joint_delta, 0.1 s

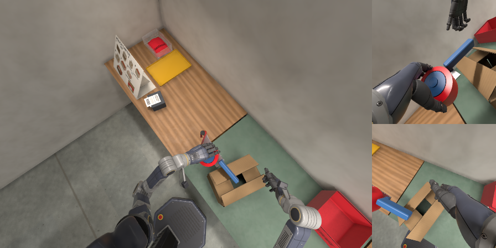R joints 4 74 -34 61 54 -100 46, 580 9 409, -43 43 -80, 90 9 -43, 0, tips 64 96 80, 23 80 105, 5 84 111, -14 79 106, -32 68 91. L joints 72 30 -51 122 48 -73 -16, 493 269 369, 45 -7 -89, -84 31 -45, 96, tips 16 9 123, 22 -112 122, 4 -105 125, -13 -99 122, -28 -99 105. Torso joints 701. Base. Camera 346 200 1266, 18 28 -94, 77 -63 -4

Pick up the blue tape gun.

R501499500502500500500500t500500500i500500500m500500500r500500500l500500500 L479438452536438553499491t495470501i494537507m503521500r502507501l500500500 B500500500
